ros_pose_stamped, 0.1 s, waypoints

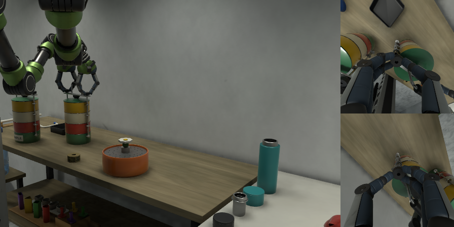R 573 271 1063, -1 0 -100, -89 45 1, 15, tips 0 -16 144, 12 18 146, -12 15 145. L 568 418 1063, 0 0 -100, 60 -80 0, 14, tips 0 17 144, 12 -14 146, -12 -15 145. Base. Camera -538 -1051 1322, 79 58 -21, 60 -80 2
right_pose: {position: {x: 0.5734, y: 0.2710, z: 1.0632}, orientation: {x: 0.522, y: -0.853, z: -0.002, w: 0.003}}
right_gripper: {position: 0.0150}
right_thumb: {thumb_x: 0.0000, thumb_y: -0.0159, thumb_z: 0.1437}
right_index: {index_x: 0.0115, index_y: 0.0178, index_z: 0.1462}
right_middle: {middle_x: -0.0115, middle_y: 0.0146, middle_z: 0.1454}
left_pose: {position: {x: 0.5678, y: 0.4178, z: 1.0631}, orientation: {x: 0.948, y: 0.317, z: 0.000, w: 0.000}}
left_gripper: {position: 0.0143}
left_thumb: {thumb_x: 0.0000, thumb_y: 0.0170, thumb_z: 0.1438}
left_index: {index_x: 0.0115, index_y: -0.0138, index_z: 0.1459}
left_middle: {middle_x: -0.0115, middle_y: -0.0150, middle_z: 0.1453}
base: {forward: 0.0000, left: 0.0000, turn_left: 0.000}

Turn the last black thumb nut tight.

right_pose: {position: {x: 0.5736, y: 0.2709, z: 1.0629}, orientation: {x: 0.527, y: -0.850, z: -0.001, w: 0.000}}
right_gripper: {position: 0.0201}
right_thumb: {thumb_x: 0.0000, thumb_y: -0.0193, thumb_z: 0.1440}
right_index: {index_x: 0.0115, index_y: 0.0209, index_z: 0.1464}
right_middle: {middle_x: -0.0115, middle_y: 0.0180, middle_z: 0.1456}
left_pose: {position: {x: 0.5670, y: 0.4176, z: 1.0638}, orientation: {x: 0.947, y: 0.322, z: 0.000, w: 0.000}}
left_gripper: {position: 0.0195}
left_thumb: {thumb_x: 0.0000, thumb_y: 0.0204, thumb_z: 0.1440}
left_index: {index_x: 0.0115, index_y: -0.0173, index_z: 0.1462}
left_middle: {middle_x: -0.0115, middle_y: -0.0180, middle_z: 0.1456}
base: {forward: 0.0001, left: 0.0009, turn_left: 0.000}
